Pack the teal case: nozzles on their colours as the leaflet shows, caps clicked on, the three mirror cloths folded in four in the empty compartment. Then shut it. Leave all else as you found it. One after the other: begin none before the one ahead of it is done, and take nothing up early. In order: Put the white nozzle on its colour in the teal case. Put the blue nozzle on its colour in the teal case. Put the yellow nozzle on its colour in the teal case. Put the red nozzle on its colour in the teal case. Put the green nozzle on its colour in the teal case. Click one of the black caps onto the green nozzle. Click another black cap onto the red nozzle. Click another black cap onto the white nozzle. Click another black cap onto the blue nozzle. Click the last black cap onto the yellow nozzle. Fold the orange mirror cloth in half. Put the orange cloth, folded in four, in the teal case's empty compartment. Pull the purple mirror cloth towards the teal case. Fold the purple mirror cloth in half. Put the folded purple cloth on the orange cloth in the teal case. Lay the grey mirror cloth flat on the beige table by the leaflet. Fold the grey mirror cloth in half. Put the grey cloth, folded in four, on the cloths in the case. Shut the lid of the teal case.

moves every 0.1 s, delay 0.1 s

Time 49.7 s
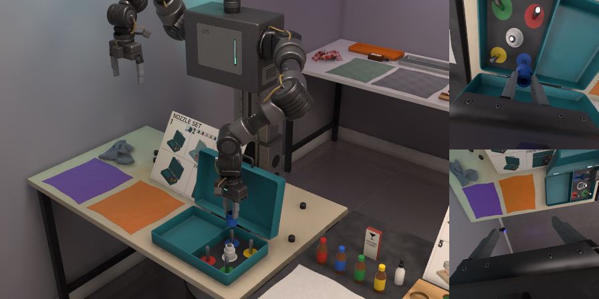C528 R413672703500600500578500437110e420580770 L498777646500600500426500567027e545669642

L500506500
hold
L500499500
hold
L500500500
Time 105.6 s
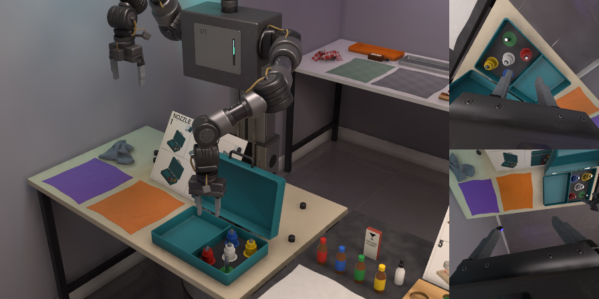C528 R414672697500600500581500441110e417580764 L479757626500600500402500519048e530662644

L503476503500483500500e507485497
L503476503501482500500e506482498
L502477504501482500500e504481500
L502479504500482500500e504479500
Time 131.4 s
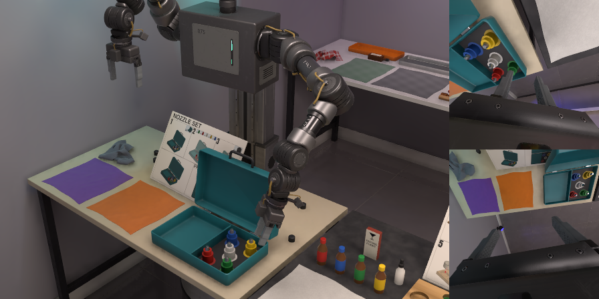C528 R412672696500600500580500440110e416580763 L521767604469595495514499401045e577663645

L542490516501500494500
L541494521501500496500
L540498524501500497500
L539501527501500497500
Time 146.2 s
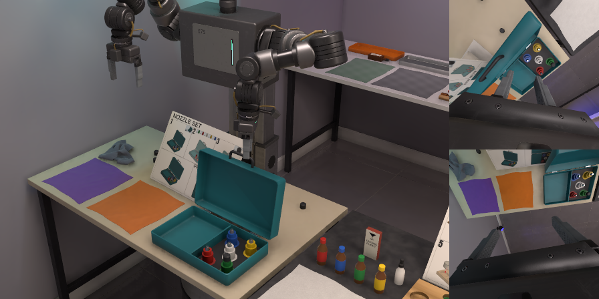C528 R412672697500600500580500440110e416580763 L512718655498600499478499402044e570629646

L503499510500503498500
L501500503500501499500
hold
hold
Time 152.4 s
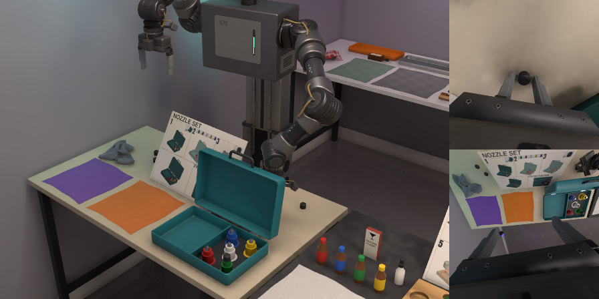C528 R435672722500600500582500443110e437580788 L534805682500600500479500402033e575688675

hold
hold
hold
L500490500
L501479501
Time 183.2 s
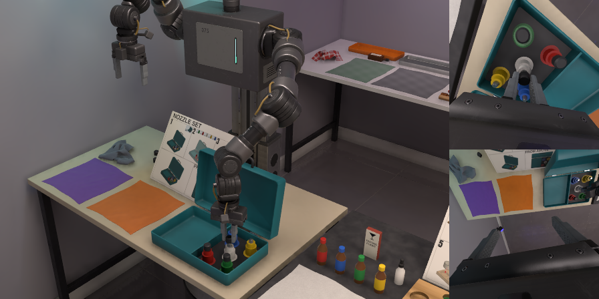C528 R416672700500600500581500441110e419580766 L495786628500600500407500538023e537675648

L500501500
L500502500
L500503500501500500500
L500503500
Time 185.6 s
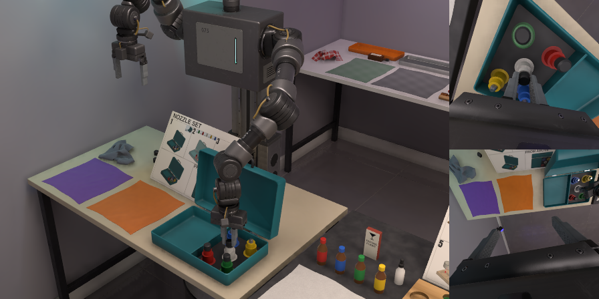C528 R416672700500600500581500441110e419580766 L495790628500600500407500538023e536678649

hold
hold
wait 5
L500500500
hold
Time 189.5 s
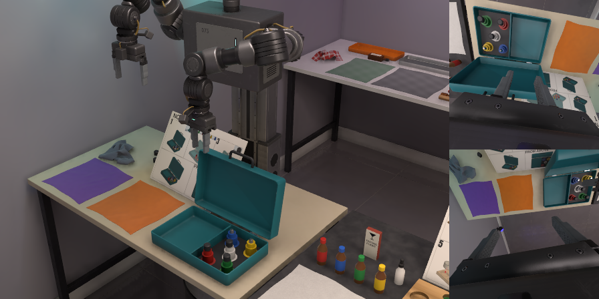C528 R416672700500600500581500441110e419580766 L472720668500600500432500574045e528629651

L473494535501503500500
L476495530
L482496523500502500500e478494511
L488498516
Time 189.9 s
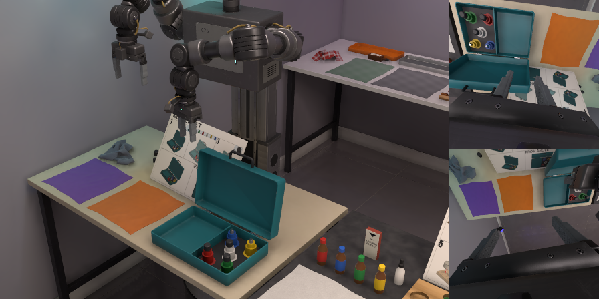C528 R416672700500600500581500441110e419580766 L460718683501600500436500577045e512627658

L494499508
hold
hold
hold
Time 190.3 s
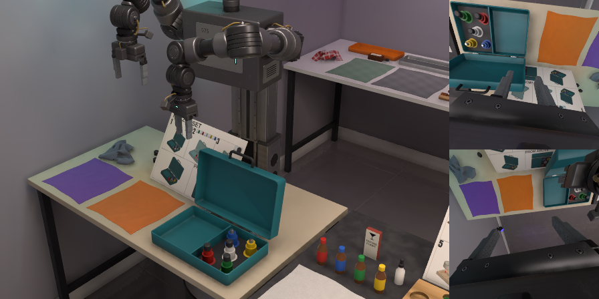C528 R416672700500600500581500441110e419580766 L459717686501600500436500577045e509627660

hold
hold
B499500495
B498500487
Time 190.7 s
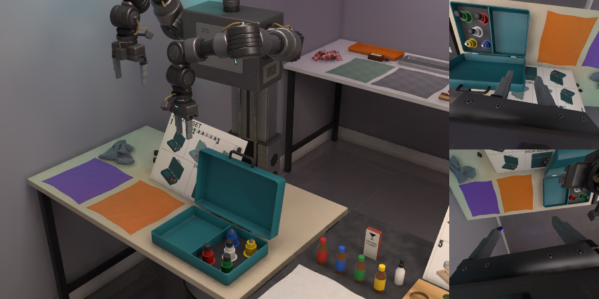C528 R416672700500600500581500441110e419580766 L459717685500600500436500577045e510627659

L500499501 B496500478
R499500502 B495500469
L499499502500501500500 B493500461
B492500454
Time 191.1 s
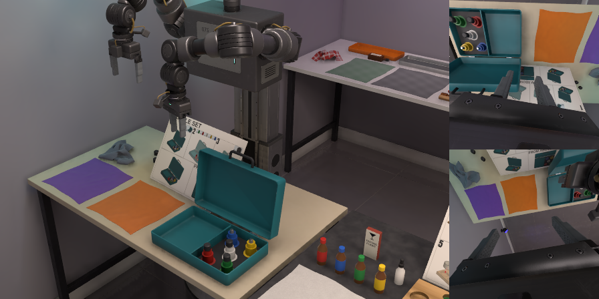C528 R409672711500600500575500434110e419580777 L451717692500600500444500583045e499627662

R499499502 B491500447
L500500501 B490501440
B488501434
B487501429
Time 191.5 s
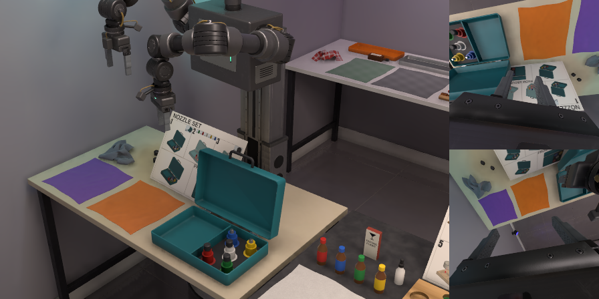C528 R400672730500600500564500423110e419580791 L438718706500600500458500591045e484627667

L500499502 B487501426
B487501423
R501500501 B486501421
B486501420
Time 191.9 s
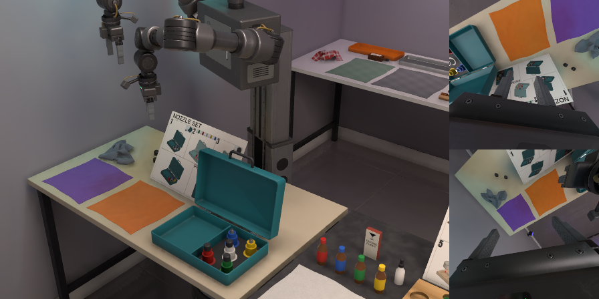C528 R393672762500600500544500410110e425580816 L424717729501600500480500598045e460627680

B486501421
R501499500 B486501421
B487501423
B487501426
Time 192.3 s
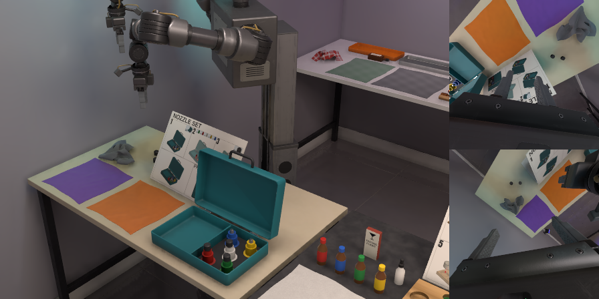C528 R393672796500600500521500402110e438580841 L416717756501600500504500600045e439627700

B488501429
B489501435
B490501441
B491501449
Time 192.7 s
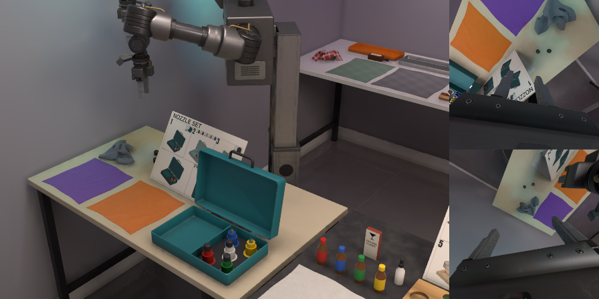C528 R400672825500600500500500400110e454580859 L414717781501600500525500597045e424627722

R500500498 B492501455
B493501464
L500500498 B495501472
R500500498 B497500480
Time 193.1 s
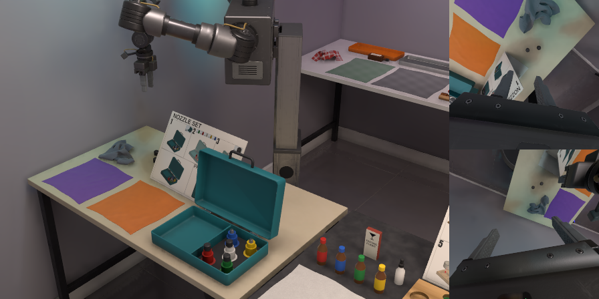C528 R408672841500600500487500401110e466580869 L416717796500600500537500593045e418627738

R499500498 B498500489
R499500498
R499500498
L500500499
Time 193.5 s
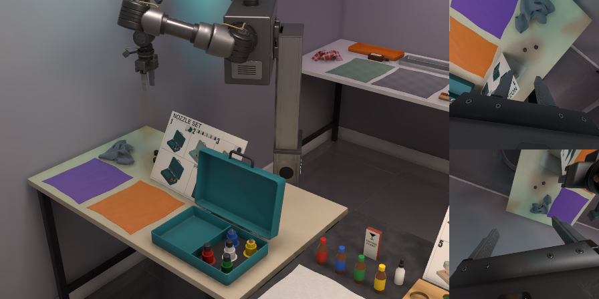C528 R409672844500600500484500401110e470580871 L416717799500600500540500592045e416627742

hold
hold
hold
L500509500
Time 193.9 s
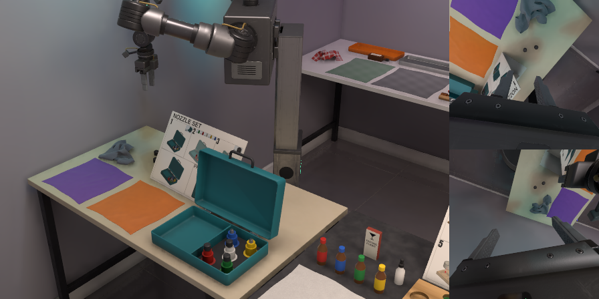C528 R409672843500600500484500401110e470580871 L416717799500600500540500592045e416627741

L500520500
L500530501
L500536501
L500542501
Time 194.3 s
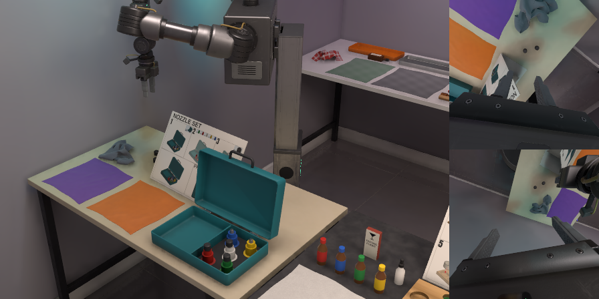C528 R409672843500600500484500401110e470580871 L416727799501600500540500592045e415632743

L500545501
L500545502500501501500
L501545501e497530508
L501545501
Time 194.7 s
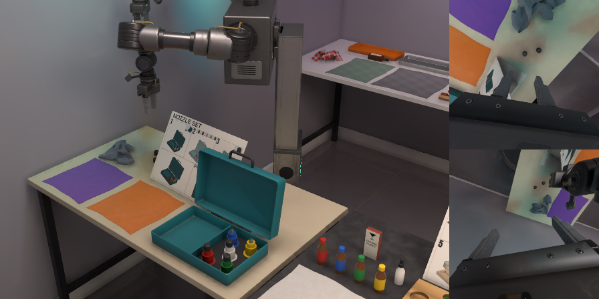C528 R409672843500600500484500401110e470580871 L416746799500600499541500591045e412647746

L500545501
L500545501
L500545501
L500545500
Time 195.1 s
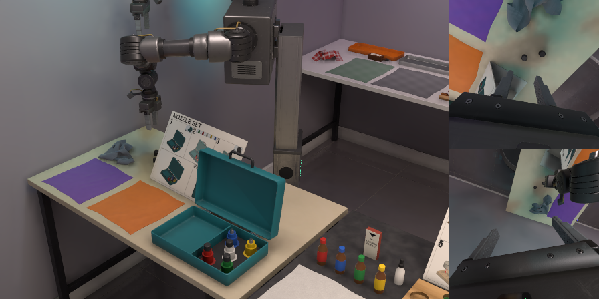C528 R409672843500600500484500401110e470580871 L416766800500600499541500591045e412661749

L500544500
L500539500
L501534500
L500525500
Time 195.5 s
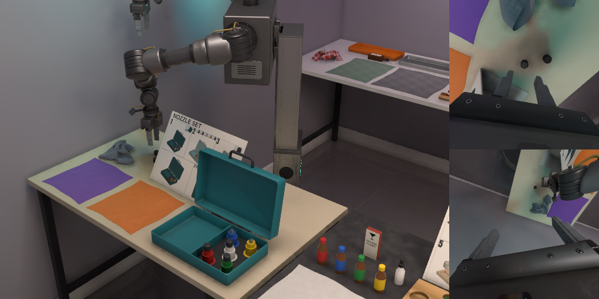C528 R409672843500600500484500401110e470580871 L416784800500600499541500591045e414675752

L501517500
L500508500
L500502500
L500500500
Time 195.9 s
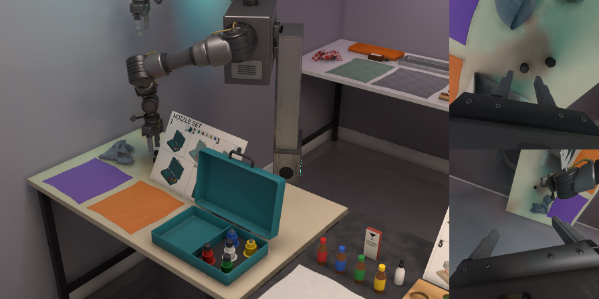C528 R409672843500600500484500401110e470580871 L416790800500600500541500591045e416681753

hold
L500501500500500500492
L500505500
L501510500
L501516501
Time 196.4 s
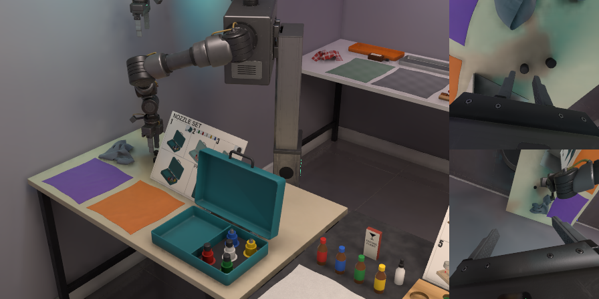C528 R409672843500600500484500401110e470580871 L416792800500600500541500591037e416682753

L501521501e507521500
L501523500
L501523500
L500518500
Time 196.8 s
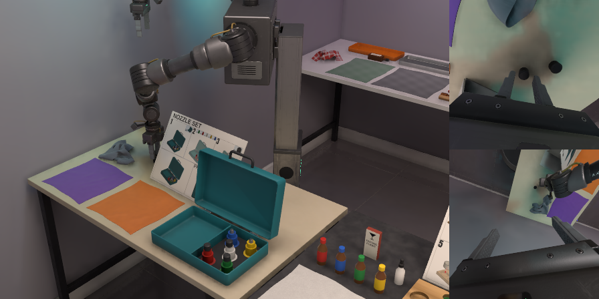C528 R409672843500600500484500401110e470580871 L416801800500600500541500591037e419690754

L501511500
L500505501
hold
hold
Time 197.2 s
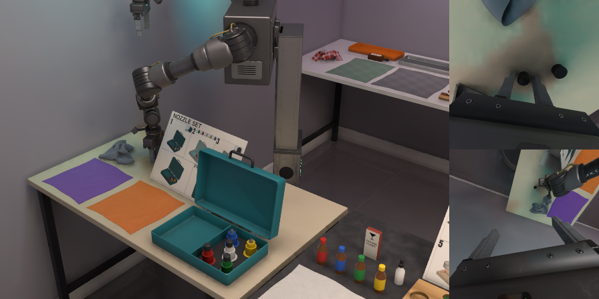C528 R409672843500600500484500401110e470580871 L416805800500600500541500591037e421694755

hold
L500499499500500500464
hold
hold
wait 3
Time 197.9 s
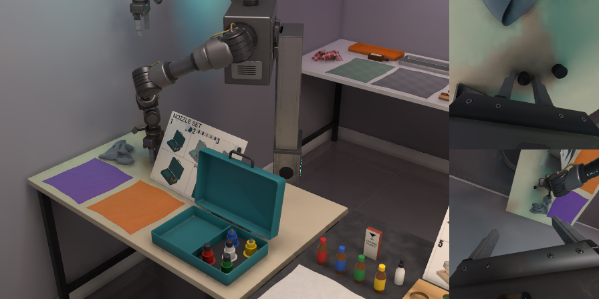C528 R409672843500600500484500401110e470580871 L416805800500600500541500591037e421694755

hold
hold
hold
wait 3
L500490500
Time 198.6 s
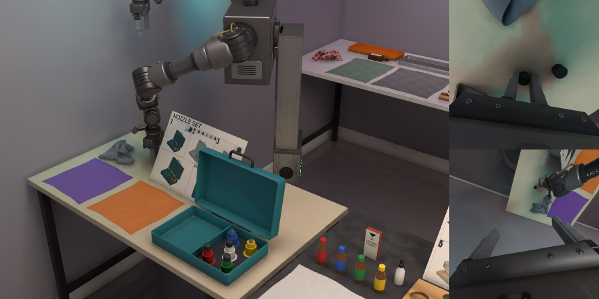C528 R409672843500600500484500401110e470580871 L416805800500600500541500591023e421694755

L500478500
L500467501
L501461500
L500455500
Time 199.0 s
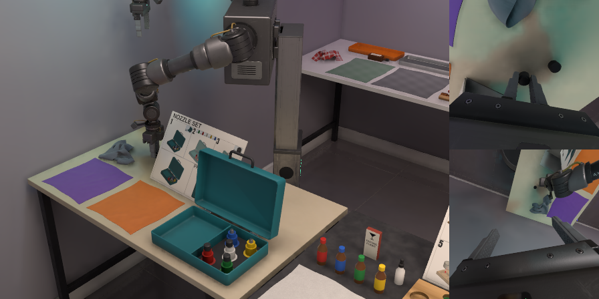C528 R409672843500600500484500401110e470580871 L417797800500600500541500591023e418688753

L500451500
L500450500e491462493
L500450500
L500451500
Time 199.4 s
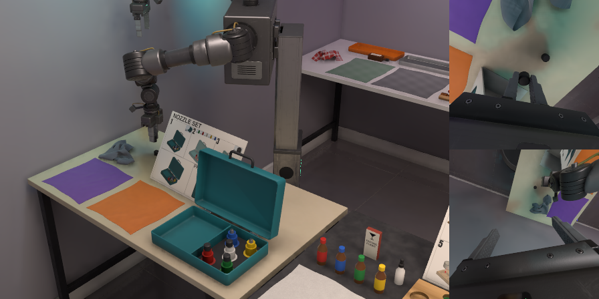C528 R409672843500600500484500401110e470580871 L416776800500600500541500591023e414674749

L500450500
L500450500
L500449500
L500450500e501460496
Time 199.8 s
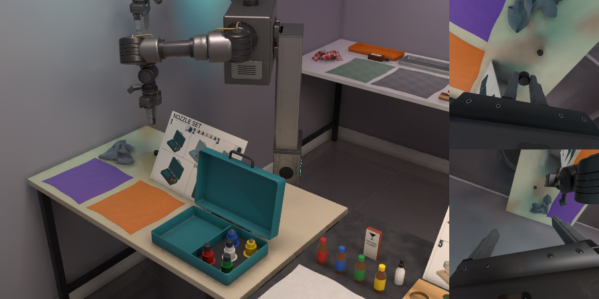C528 R409672843500600500484500401110e470580871 L416755800500600500541500591023e412658746

L499452497e504450496
L494455488e506452487
L489460477500499500500
L485472466500497499500
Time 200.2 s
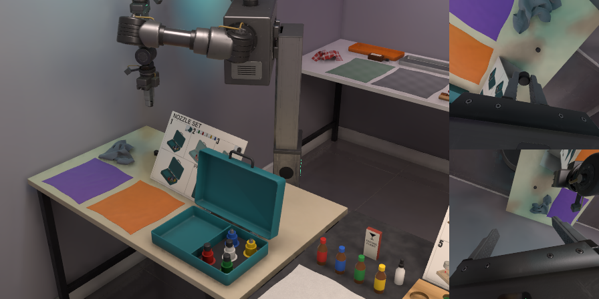C528 R409672844500600500484500401110e470580871 L415734798499600500541501591023e413639743

L481482458500495499500
L479489455500495500500
L478490455500496500500
L479490457500496500500
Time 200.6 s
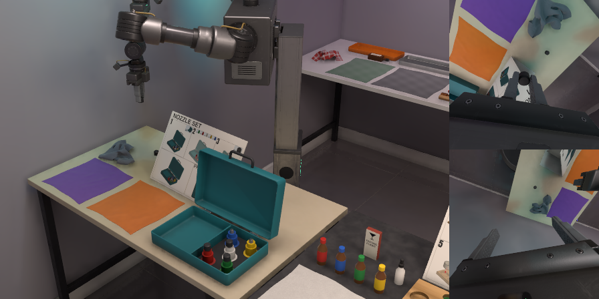C528 R409672843500600500484500401110e470580871 L406724779500600500535500594023e417632721

L479489457500496500500
L480489457500496500500e513492469
L480490456499496501500
L482491461499496501500
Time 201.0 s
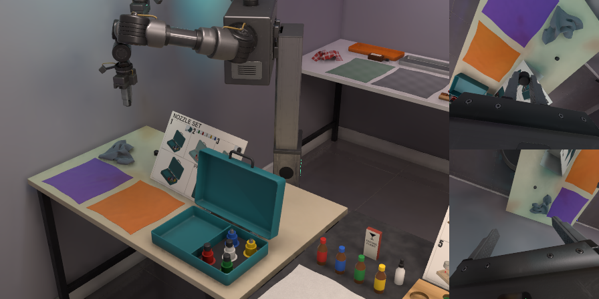C528 R409672844500600500484500401110e470580871 L397720763500600501530499596023e420631710

L484493468500497500500
L487494475500498500500
L492496483499498500500
L496498492
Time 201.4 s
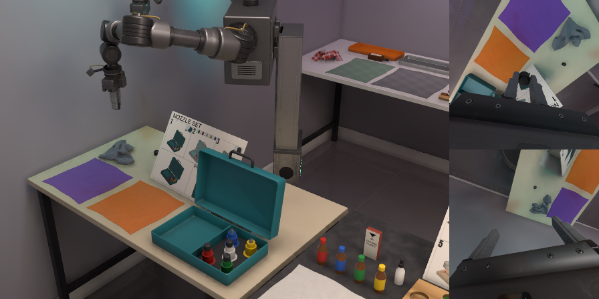C528 R409672843500600500484500401110e470580871 L390717748500600500525500597023e424629701

L499499498
hold
hold
hold
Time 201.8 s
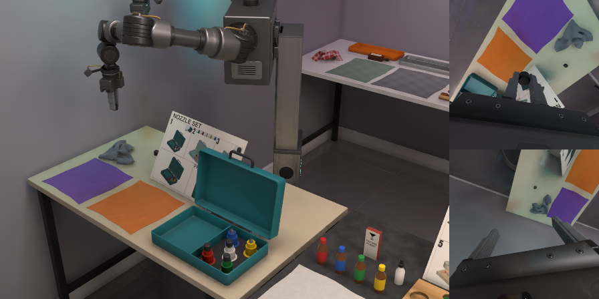C528 R409672843500600500484500401110e470580871 L389716747500600500524500597023e425629701

B501500505
B502500513
B504500522
L500500498 B505500530
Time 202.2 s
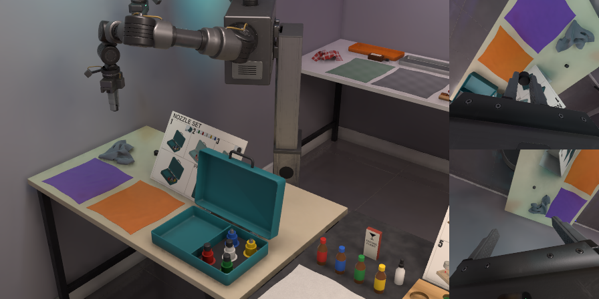C528 R408672841500600500487500401110e468580870 L390716744500600499522501598023e426629699

R499500497 B506500539
L500501498501500500500 B508500548
L501500498 B509500554
B510501560
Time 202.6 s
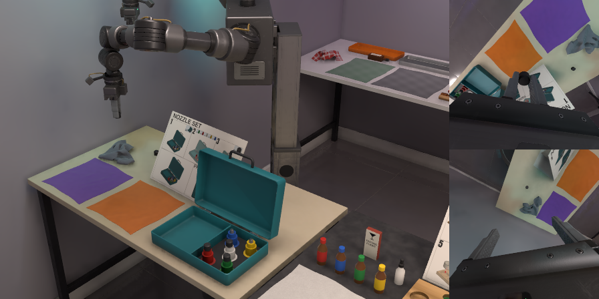C528 R400672821500600500502500400110e454580859 L397716722500600500507500600023e440629683

B511501566
B512501571
B513501574
R501500499 L501500499 B514501578
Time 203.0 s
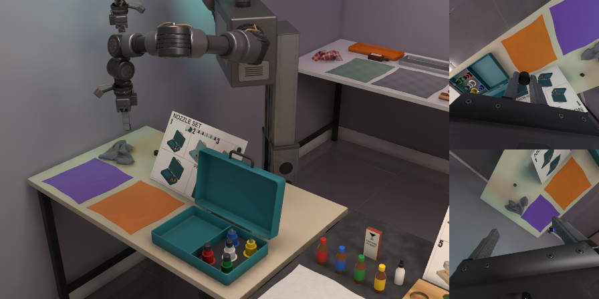C528 R393672792500600500523500403110e439580840 L412716695500600500485500599023e463629666

B513501579
B514501581
B514501580
B513501580
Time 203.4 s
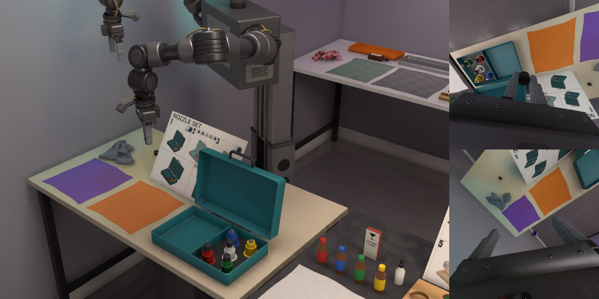C528 R393672762500600500543500410110e429580823 L432716671500600500465500594023e484629655

B513501578
B513501573
B512501570
B511501564
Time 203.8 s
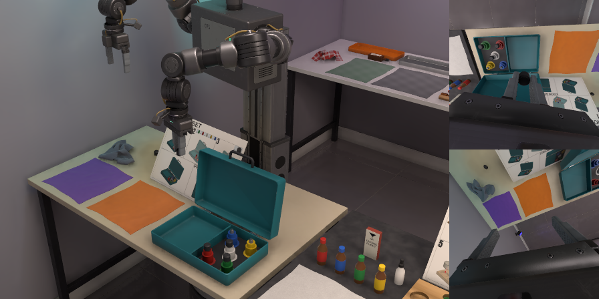C528 R401672731500600500563500423110e421580797 L460716651500600500444500583023e515629648

B510501559
B509501552
L499500501 B507501544
R499499502 B506501537
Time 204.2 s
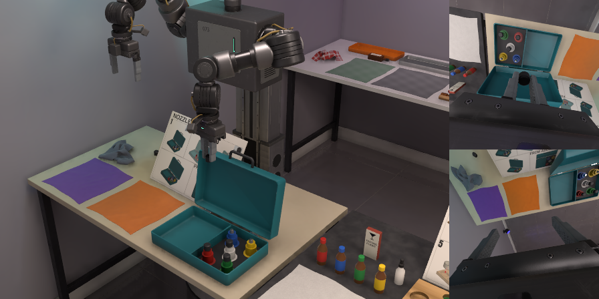C528 R411672709500600500576500435110e419580777 L483717641500600500430500572023e539629647

B505501529
L499499502 B503500520
L498499501 B502500511
R498500502 L498499501
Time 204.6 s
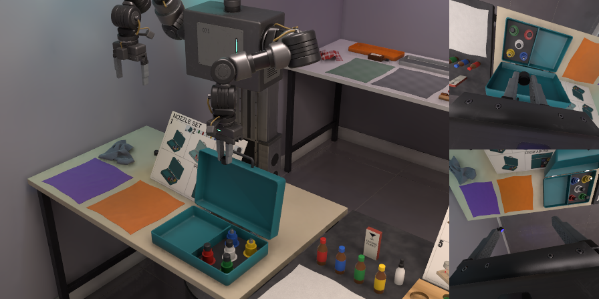C528 R417672700500600500581500441110e420580767 L494717638500600500425500566023e551629649

hold
R499500501
hold
hold
